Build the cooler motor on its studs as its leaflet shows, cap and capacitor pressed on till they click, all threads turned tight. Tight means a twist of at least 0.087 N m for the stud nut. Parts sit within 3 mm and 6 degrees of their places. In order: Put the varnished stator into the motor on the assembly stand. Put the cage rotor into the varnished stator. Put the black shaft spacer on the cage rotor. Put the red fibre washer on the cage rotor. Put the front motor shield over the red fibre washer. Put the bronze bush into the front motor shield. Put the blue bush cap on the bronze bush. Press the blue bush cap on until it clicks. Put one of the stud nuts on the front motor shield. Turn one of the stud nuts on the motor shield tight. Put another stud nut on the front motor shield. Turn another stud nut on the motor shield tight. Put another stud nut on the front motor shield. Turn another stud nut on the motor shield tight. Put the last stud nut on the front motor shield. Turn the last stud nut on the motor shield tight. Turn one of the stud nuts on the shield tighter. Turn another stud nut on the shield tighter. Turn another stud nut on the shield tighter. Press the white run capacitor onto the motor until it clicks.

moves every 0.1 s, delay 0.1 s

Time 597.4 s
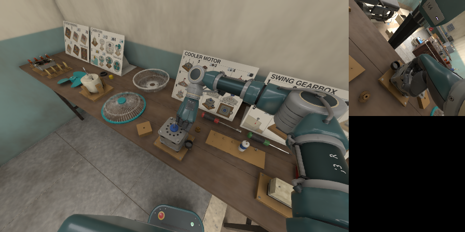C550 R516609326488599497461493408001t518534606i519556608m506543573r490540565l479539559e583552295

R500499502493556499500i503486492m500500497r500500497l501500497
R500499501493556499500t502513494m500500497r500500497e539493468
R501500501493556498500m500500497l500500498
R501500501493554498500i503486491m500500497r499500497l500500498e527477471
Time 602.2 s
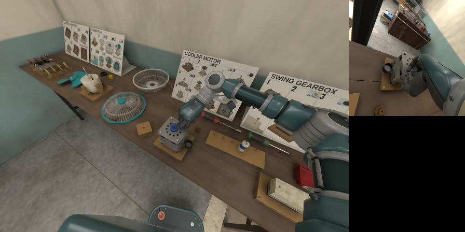C550 R516609327486599498425488434006t518532606i518563608m506543574r490540565l478540558e592561288

R500500499501493499500l500499501
hold
hold
hold
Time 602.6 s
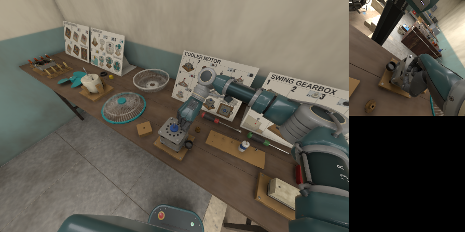C550 R517609327486599497441489420006t518532606i518563608m506543574r490540566l479539560e588560291

hold
hold
Rt500502500i500497500
R499500499500502499500t500505500i500495500
R498500499500505499500
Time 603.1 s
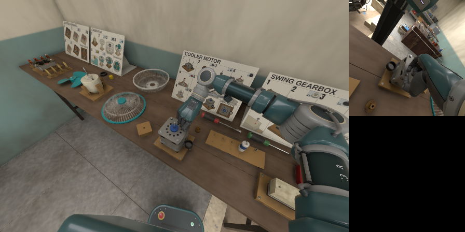C550 R516609327487599497441490420005t518533606i518562608m506543574r490540566l479539560e588560291

R499500500499510500500i501495500
R500500500497525499500t500497500i501495500
R500500499495541498500t500497500i500499499e530500477
R500500500494549498500t501507495i501491494m500500498r500500499l500501499
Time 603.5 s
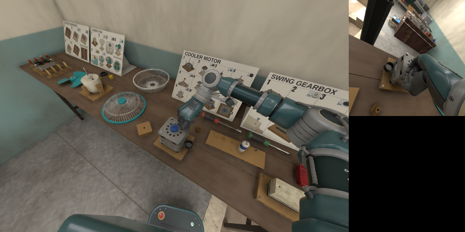C550 R516609327488599497421489439001t517534606i519557609m506543574r490540566l479539560e592561288

R501499501494550499500t502518490i503484488m500500497r500500497l501500497
R501500501493550499500t503523485i505478483m500500497l501500497e529488471
R501500501494549499500m500500497r500500497l501501497
R501500500495543499500t505523485i505477483m500500497r500500497l501501497e517471482
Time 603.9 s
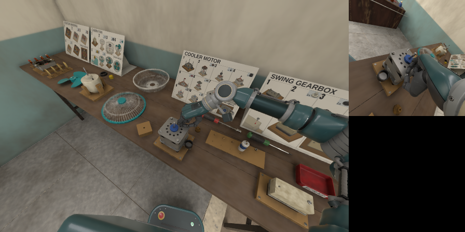C550 R517609327488599497401488499000t516536605i519557607m506543572r490540563l479539557e605558277

R501500500496537499500m500500497
R501501500495533499500m500500497r500500497l500500498
R501501500496531499500m500500497l500500498
R501502499496530498500t505523483m500500497r500501497l500500498
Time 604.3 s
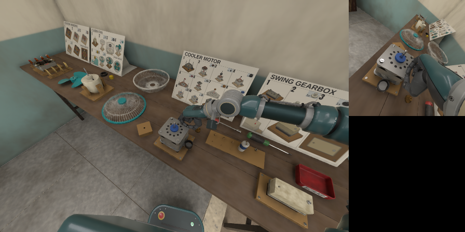C550 R517609327487599497419491558000t516536606i519557608m506544567r490540560l479540554e609547272

R501502499496531498500
R501502498495532498500m500500497l500501498
R501501498496532499500m500501498r499501498
R501501498496532499500e491504511
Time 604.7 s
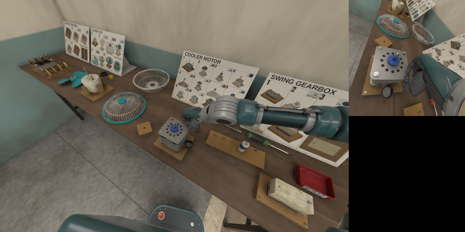C550 R517609327487599497453497588000t516536606i519557608m506544564r491541557l479541552e609544272

R501502498496532498500
R501502498495531498500t505523483m500501499r500502499l500501500
R501502498495531498500
R500501498495532498500e477498522
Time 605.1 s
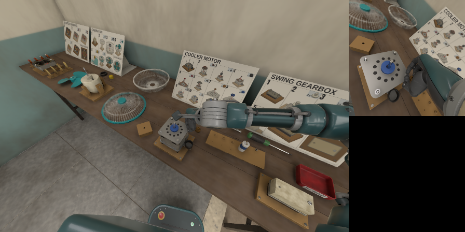C550 R517609327486599497496502600000t517536607i519557608m506545563r490543556l478542551e604546278

R500501498495532498500
R500501498496531498500
R500501497497521498500
hold
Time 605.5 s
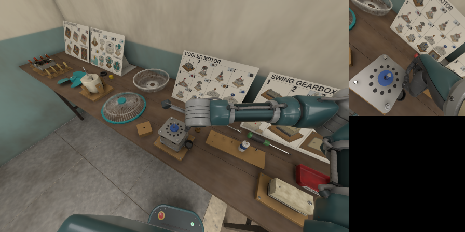C550 R517609327486599498540508591000t517536607i519556608m506545562r490543556l478542551e595545287

R500501498499502499500
Rt505524481i505478483
Rt504521485i504481487
Rt502510494i502491495
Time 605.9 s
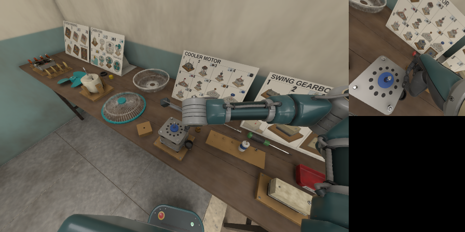C550 R517609327487599497544508590000t517536607i519556608m506545562r490543556l478542551e592545288

R499499498t500499500i499500500
R499496498i499501500
R499492498t499497501i499502500
R499492499t500497500i500502499
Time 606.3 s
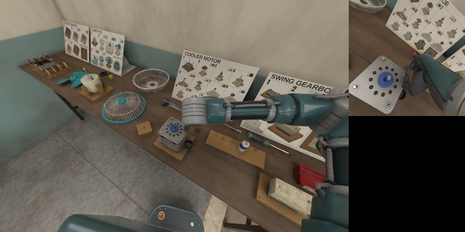C550 R517608326487599497544509590001t518535607i518557608m506545562r490543556l478542551e592545288

Rt500495500i500505500m500500501r500500501
Rm500499505r500499502l500500503
Rt500498500i499504500m500499506r500498506l501498505
R499499499t500499500m500500506r500499504l501497504
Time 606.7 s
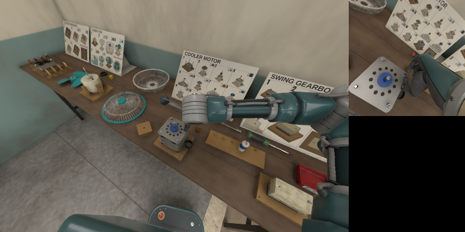C550 R517606327487599497544509590007t517531607i518562608m506545564r490543557l478542552e592544288

R499489499500498500500t500498500i499503500m500500506r500498506l501498504
R499475499501496500500m500499505r500499505l500500503e505483494
R504462498503492499500m500500502r500498503l500500503
R511456496505489498500m500500502r500500502
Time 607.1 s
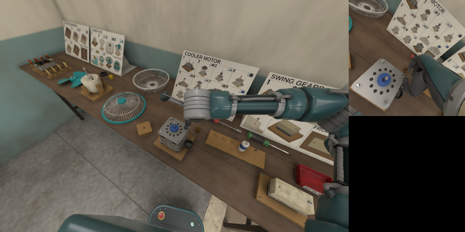C550 R517599326487599497540508591011t517529607i517565608m506544573r490540564l479540558e593541287

R526466493508486497500
R540482490511484495500
R548495488512484494500l500500501e546507442
R549502488510484493500
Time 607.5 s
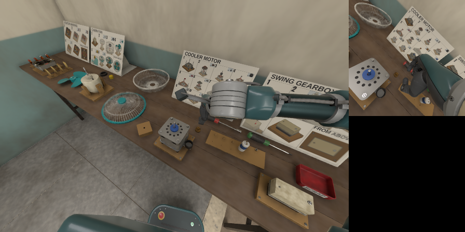C550 R531588324493599508520493598011t517528607i517566608m506544574r490540566l479539559e606536274

R548505488507484493500
R548508489505484493500
R548510489503484493500
R548512490501484493500
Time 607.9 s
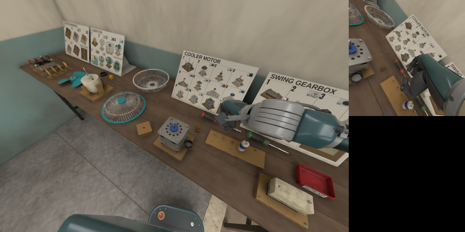C550 R552590319500599517495483598011t517528607i517566608m506544574r490540566l478539560e622542245

R547514490499484493500
R546517490498485494500
R545521491497485495500
R544524492497485495500
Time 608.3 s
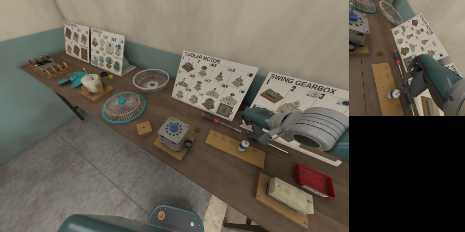C550 R573597315505599515471487595011t517528607i517566608m506544574r490540566l478539560e626549221

R541528492497487496500
R538531492497488497500
R535535493498490498500
R531539494499492498500
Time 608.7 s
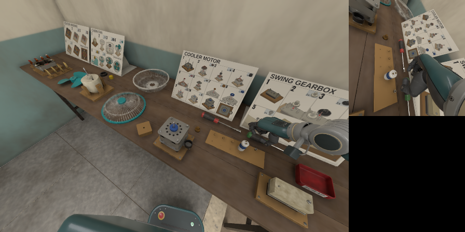C550 R590610312507599512454493588011t517528607i517566608m506544574r490540566l478539560e625552210

R525535494499494498500
R518527495500495499500
R511518497500497499500
R506511498500498499500
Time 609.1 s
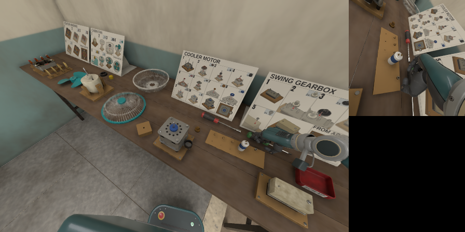C550 R601624309507599511446495584011t517528607i517566608m506544574r490540566l478539560e625553208

R502505499
hold
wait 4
R498498499
hold
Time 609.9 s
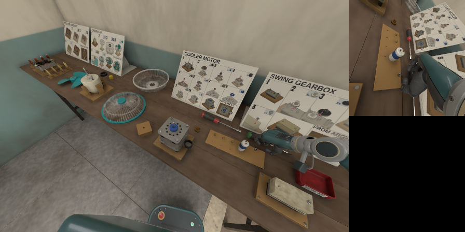C550 R602626309508599511445495583011t517528607i517566608m506544574r490540566l478539560e625553209

hold
hold
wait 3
R496513503498498498500t500502499i500498499
R494525505496497496500t500505498i501496498m500500498r500500498l501500498
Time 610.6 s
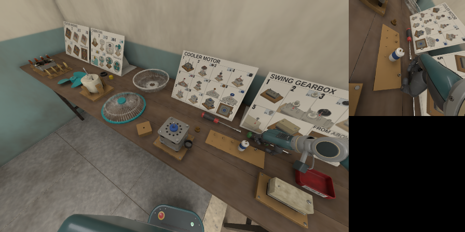C550 R602626309508599511445495583011t517528607i517566608m506544574r490540566l478539560e625553209

R495526504t500502499i500499499m500499500r499500500l501500500
R498518502t500500501i500500501m500500501r500500501
R499510499500500499500t500498501l500500501e501499505
R499504499e501498504
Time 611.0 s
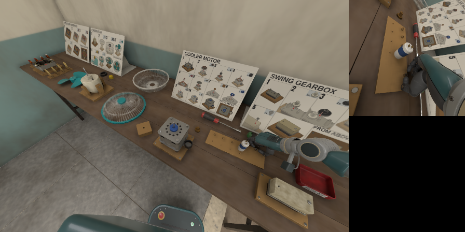C550 R601636311511599508443500582008t517531606i518564608m507543574r490540566l479539560e625554216

R498501500e501499502
hold
hold
hold
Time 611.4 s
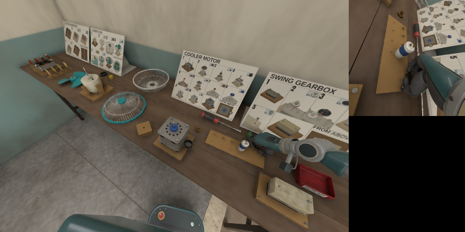C550 R601637311512599508443500582009t517530606i518564607m506544574r490540566l479539560e625553217

Ri500501500
hold
hold
R499501499
Ri499501500
R499501499
Ri499501501
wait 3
Ri499501502
R499500498
hold
hold
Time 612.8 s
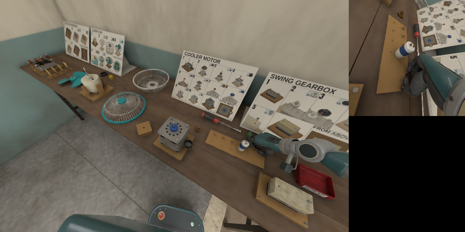C550 R601636311512599508443500582009t517530606i518564608m507544574r490540566l479539560e626553217

hold
Rt500505500i500495500
Ri501495500
Ri501495500
Ri501495500
Rt500501500
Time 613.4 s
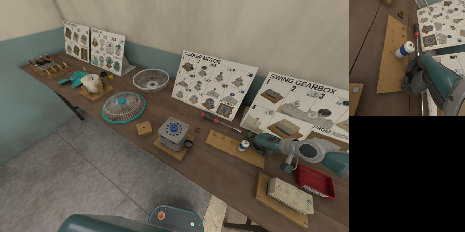C550 R601637311512599508443500582003t517534606i518560607m507544574r490540566l479539560e626553217

Rt500501500i500496500
Rt500499500i500499500
R499501499t500501498i500498498m500500498r500500498l500500498
Rt501503497i501497498m500500497r500500497
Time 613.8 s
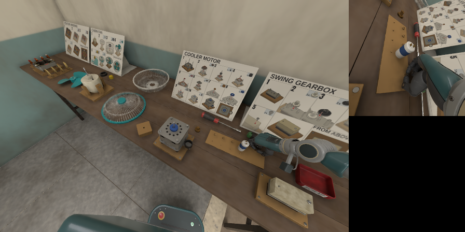C550 R601637311512599508443500582001t517534607i519557608m507544574r490540566l479539560e626553217

Rt501503498m500500497l501500497
Rt501504499i501496500m500500497r500500497
Rm500500497r500500497l501501497
Ri500496499m500500497r500500497
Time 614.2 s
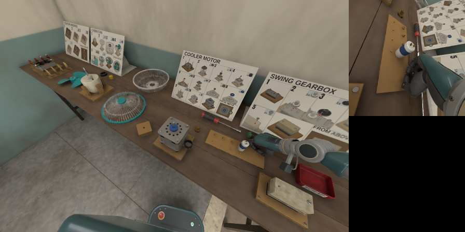C550 R601637311512599508443500582000t518535605i519556607m507544571r490540563l479539557e626553217

Rt500504499m500500497r500500497l500500498
Ri500496498m500500497r500500497l500500498
hold
Rm500500497r500501498l500501498
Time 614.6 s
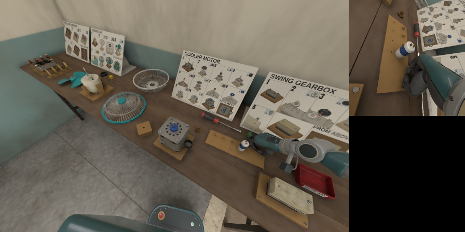C550 R601637311512599508443500582000t518535606i519556607m507544567r490540559l479540554e626553217

hold
R499500499
R499499499m500501498r499501499l500501499
R499498499
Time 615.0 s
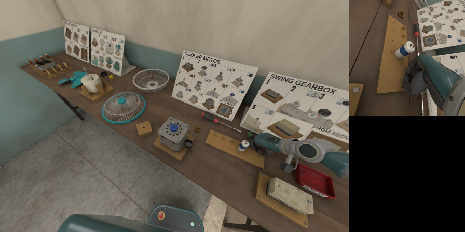C550 R601637311512599508443500582000t518535606i519556607m507544564r491541557l479541552e626553217

R499496499
R498494500r500501499
R498493500
R498493499
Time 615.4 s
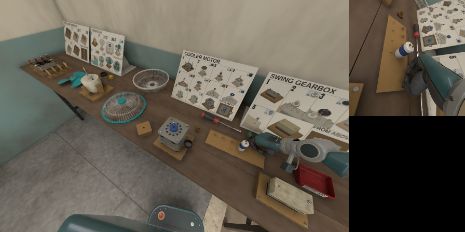C550 R601635311512599508443500582000t518535606i519556607m507545563r490542557l478542551e625553216

R498494499
hold
hold
hold
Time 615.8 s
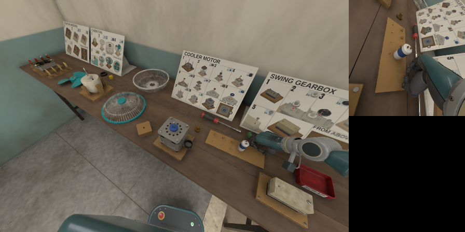C550 R601633311512599508443501582000t518535606i519556607m507545563r490542556l478542551e625553215

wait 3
R499491499500498500500
R498481499500495500500
R493466500499487499500
R485455500499478498500
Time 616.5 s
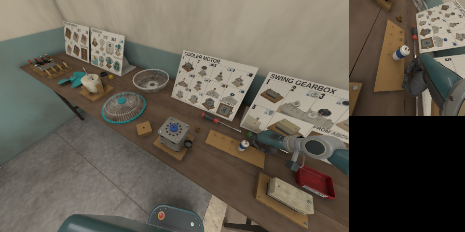C550 R601630311511599508440500580000t518535606i519556607m507545563r490542556l478542551e625553214

R470456502499470498500
R457465502499467499500
R449472503500465499500
R447475503500465498500e498487538
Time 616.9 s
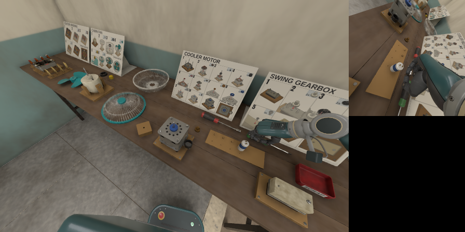C550 R590613312510599511414503551000t518535606i519556607m507545562r490542556l478542551e626551219

R446478503500465498500e496484543
R446480503500465498500
R446484503499465498500
R446486503499465498500
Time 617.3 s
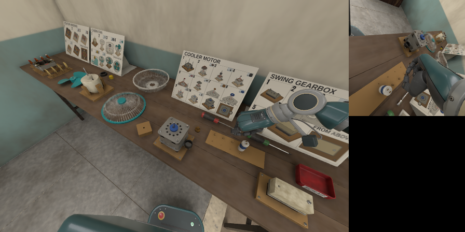C550 R567603314506599516400506502000t518535606i519556607m507545562r490542556l478542551e624545238

R447489503499465499500e478490556
R447490503499466499500e473491556
R447491503499466499500e467492556
R446492503499465499500e461493555
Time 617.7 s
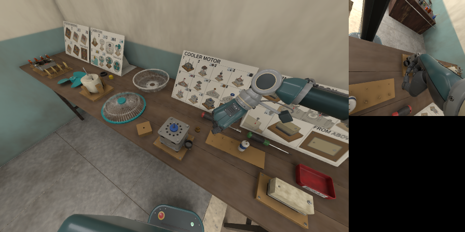C550 R545598315501599516413508452000t518535606i519556607m507545562r490542556l478542551e615541261

R446493503499465499500e455495553
R447493504499466500500e450499550
R447495504498466500500e445500546
R447496504497466500500e439500542
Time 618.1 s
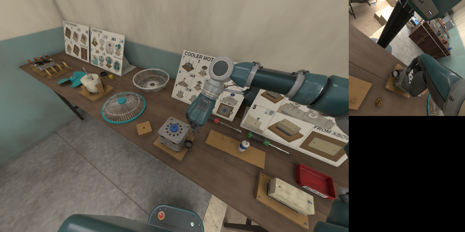C550 R522595317494599513448508415000t518535606i519556607m507545562r490542556l478542551e596539284

R447498504496466501500e433504538
R448499504495466501500e431507531
R450503504496466502500e431509524
R455508503497467503500e435511517
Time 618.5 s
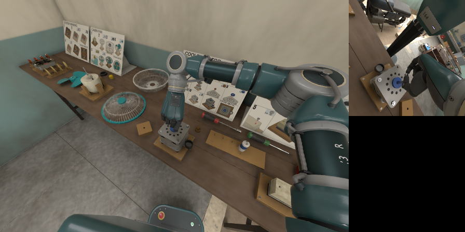C550 R500594319489599502496502400000t518535606i519556607m507545562r490542556l478542551e569540300

R470518501499474503500e454514510
R486524500501482502500e474514505
R497521500501490501500e488509502
R500512500501495500500e494506501
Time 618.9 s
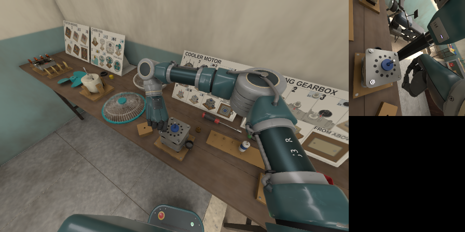C550 R487601320487599494535499406000t518535606i519556607m507545562r490542556l478542551e550545305

R500505499501498500500
hold
hold
hold
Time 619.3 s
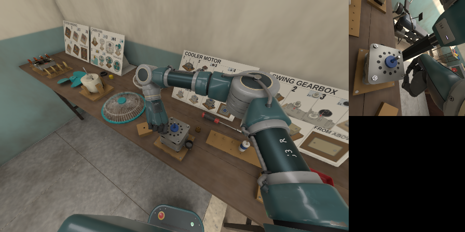C550 R487604320487599494539500408000t518535606i519556607m507545562r490542556l478542551e548546305

hold
R500500499
R501501499
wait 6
R499501498
R499503498
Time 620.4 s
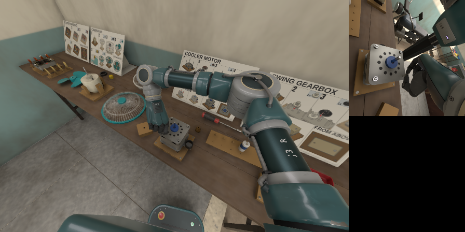C550 R487604320487599494539500408000t518535606i519556607m507545562r490542556l478542551e549547305

R499504498
R499504498
R499503499
R500502499
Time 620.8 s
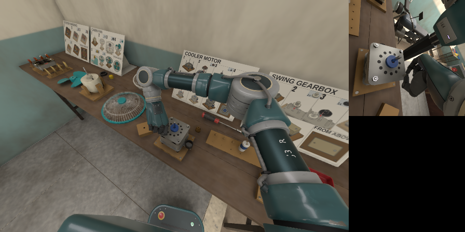C550 R487606320487599494539500408000t518535606i519556607m507545562r490542556l478542551e549548305

R500501499
R500501499e501507500
R499501499
Ri501495498
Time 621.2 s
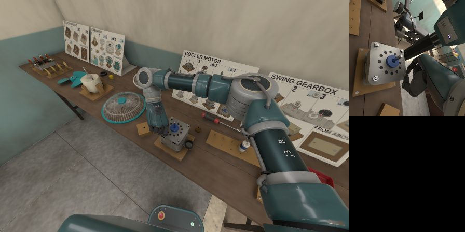C550 R487607320487599494539500408000t518535606i519556607m507545562r490542556l478542551e549549305

hold
hold
hold
hold
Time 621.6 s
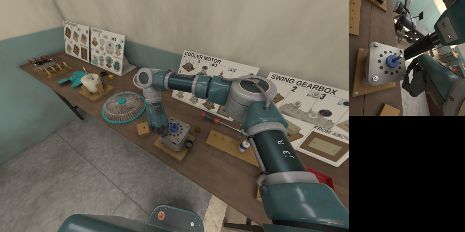C550 R487607320487599494539500408000t518535606i519556608m507545562r490542556l478542551e549550305

hold
R500501499
hold
hold
hold
